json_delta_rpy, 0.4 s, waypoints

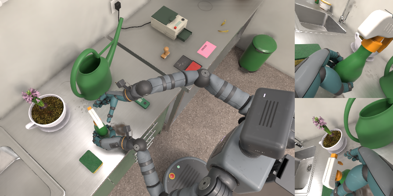R 590 195 205, 2 85 -53, 93 -21 -31, 96, tips 15 -12 123, 21 106 124, 4 106 125, -13 107 122, -28 104 102. L 585 235 64, 84 -27 -47, -31 -95 0, 46, tips 16 -15 124, 21 -76 125, 4 -76 125, -13 -75 121, -28 -73 109. Camera 239 379 1037, 26 -39 -89, -78 -62 4

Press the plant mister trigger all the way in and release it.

{"right": {"position": {"x": -0.4, "y": 19.7, "z": -11.9}, "rotation": {"roll": -0.1, "pitch": 0.1, "yaw": 0.5}}, "left": {"position": {"x": -0.2, "y": 0.2, "z": 0.9}, "rotation": {"roll": -0.1, "pitch": -0.1, "yaw": 0.1}, "grip": 0.32, "thumb": {"thumb_x": 1.5, "thumb_y": -17.9, "thumb_z": -3.0}, "index": {"index_x": -0.1, "index_y": 9.1, "index_z": -0.8}, "middle": {"middle_x": -0.1, "middle_y": 6.3, "middle_z": -1.0}, "ring": {"ring_x": 0.2, "ring_y": 2.4, "ring_z": 0.1}, "little": {"little_x": 0.1, "little_y": -0.3, "little_z": 0.0}}}
